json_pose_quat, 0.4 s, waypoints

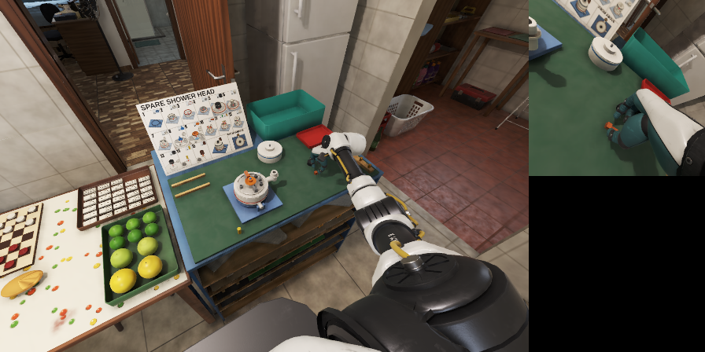R 523 -549 48, 1 0 -100, 100 1 1, 11, tips 15 28 124, 15 66 125, 7 43 74, -10 40 66, -21 39 59. Base. Camera 62 -44 701, 59 -33 -74, -48 -87 0
{"arm": {"position": [0.523, -0.549, 0.048], "rotation": [0.001, 0.702, 0.712, 0.003], "gripper": 0.011, "thumb": [0.015, 0.028, 0.124], "index": [0.015, 0.066, 0.125], "middle": [0.007, 0.043, 0.074], "ring": [-0.010, 0.040, 0.066], "little": [-0.021, 0.039, 0.059]}, "base": [0.000, 0.000, 0.000]}

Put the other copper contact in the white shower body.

{"arm": {"position": [0.522, -0.549, 0.027], "rotation": [0.000, 0.702, 0.712, -0.001], "ring": [-0.010, 0.040, 0.065]}}
